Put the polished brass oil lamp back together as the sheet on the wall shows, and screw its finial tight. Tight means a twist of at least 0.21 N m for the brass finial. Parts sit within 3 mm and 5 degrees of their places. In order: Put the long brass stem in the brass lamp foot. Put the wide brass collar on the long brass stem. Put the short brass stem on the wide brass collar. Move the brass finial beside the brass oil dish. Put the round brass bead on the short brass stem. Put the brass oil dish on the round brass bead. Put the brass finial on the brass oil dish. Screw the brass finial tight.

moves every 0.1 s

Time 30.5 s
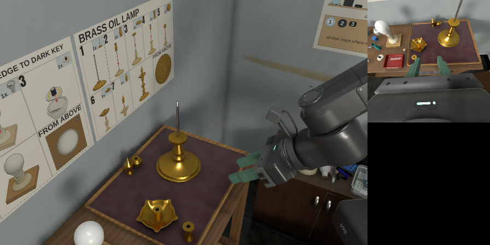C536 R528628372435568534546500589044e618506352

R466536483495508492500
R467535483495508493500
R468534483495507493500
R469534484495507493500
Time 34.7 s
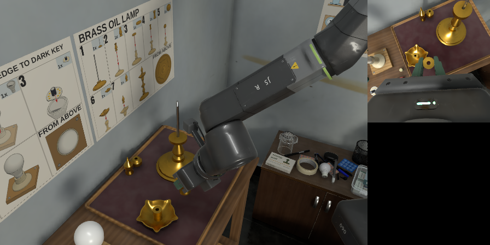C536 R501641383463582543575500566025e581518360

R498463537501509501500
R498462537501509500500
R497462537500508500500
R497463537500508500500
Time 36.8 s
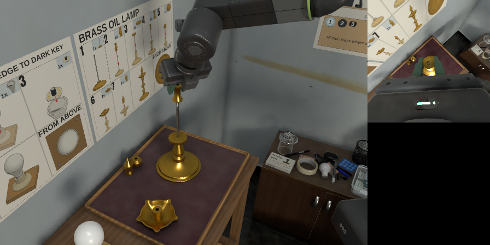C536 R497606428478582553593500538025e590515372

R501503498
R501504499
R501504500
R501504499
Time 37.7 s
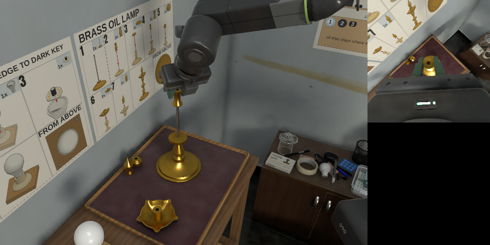C536 R497609428478582553593500538025e589516373

R501519499
R501528499
R501532499
R501534499
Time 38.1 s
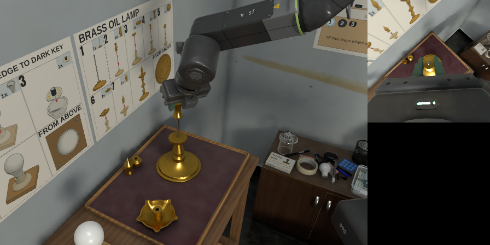C536 R497619428478582553593500538025e584519375

R501533499
R501527499
R501521499
R502514499
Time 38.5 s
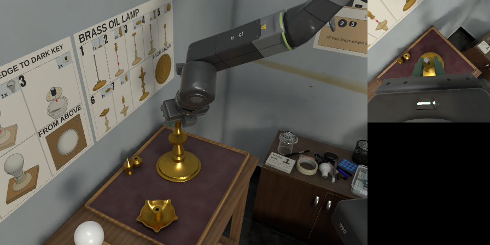C536 R497634428478582553593500538025e577523378

R501509499500500500519
R501504499
hold
hold
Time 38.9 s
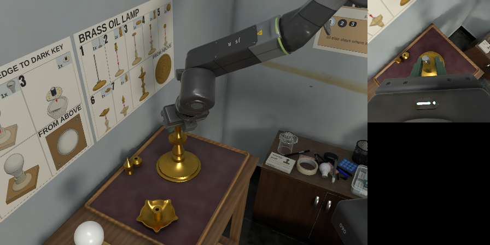C536 R497637428478582553593500538042e576524378

hold
hold
hold
hold
R506495488500502500500
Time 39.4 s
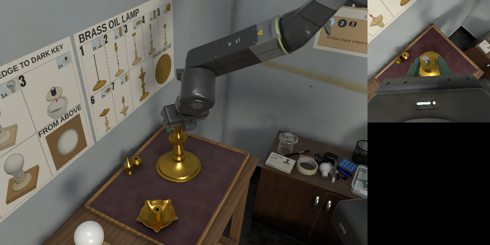C536 R497637428478582553593500538044e576524378

R509493475500504500497
R502500465501505501500
R491509463502506501500
R474515473502507500500
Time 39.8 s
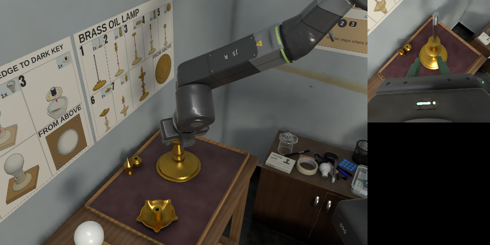C536 R495638413482581556596500529041e574523371

R459516487501507500500
R452515497501507500500
R451512502501507501500
R453512505501506501500
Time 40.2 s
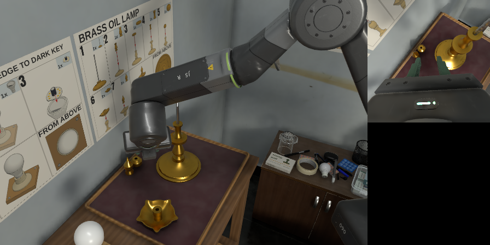C536 R474645412489580559598500519041e556537371

R457514506502505501500
R468516506502503500500
R481516506501502500500
R492513506500501501500
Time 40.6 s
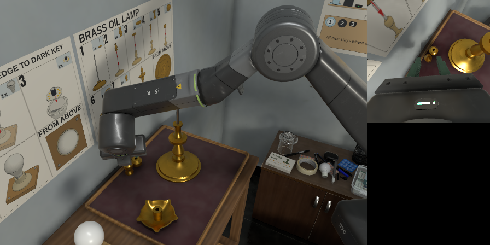C536 R462652415492579561599499513041e544551373

R497509504
R500505501
R501503500
R501501500
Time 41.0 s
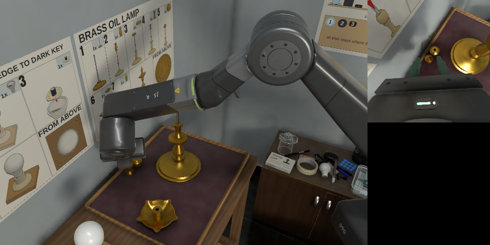C536 R461655416492579561599500514041e543554374

hold
hold
R500508502
R500517505
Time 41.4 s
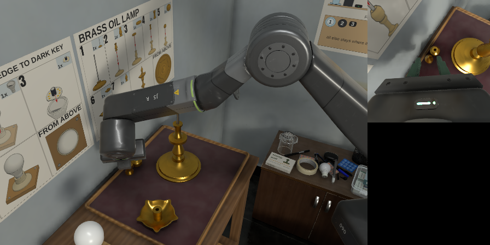C536 R461657417492579561599500514041e542555374

R500522508
R500522508
R500519506
R500513504
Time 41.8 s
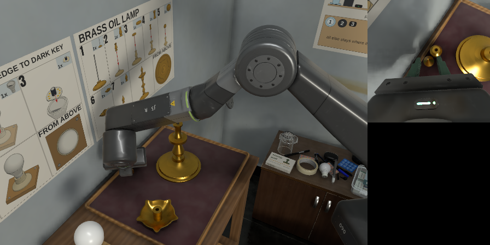C536 R460667420492579561599500514041e539561377

R501506502
hold
hold
R500498499500500500460
hold
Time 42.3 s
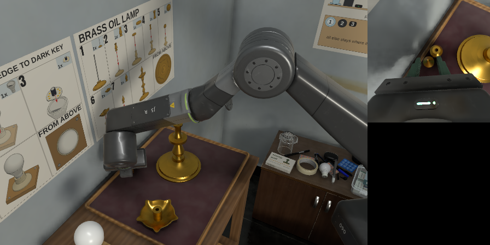C536 R460668421492579561599500514041e539562377

R501499499
hold
hold
hold
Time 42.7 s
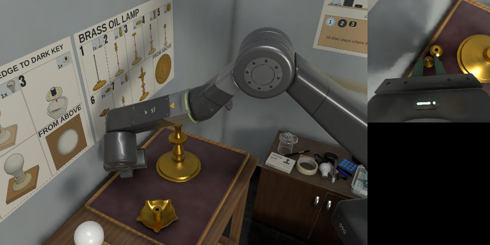C536 R460668420492579561599500514027e539562377

hold
hold
R502490495501498500500
R503481489501495500500
R507480475500493501500
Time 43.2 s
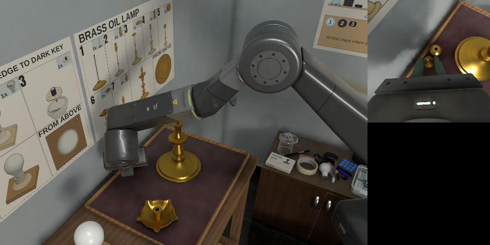C536 R461663417489579561598500519027e540559375

R511487463500492500500
R511496460500492500500
R510503465500493500500
R508509475
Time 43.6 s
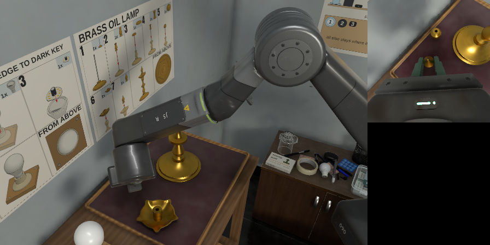C536 R465663401482579559596500530027e544551367

R505511484500498500500
R502510493
R502507497
R501504498
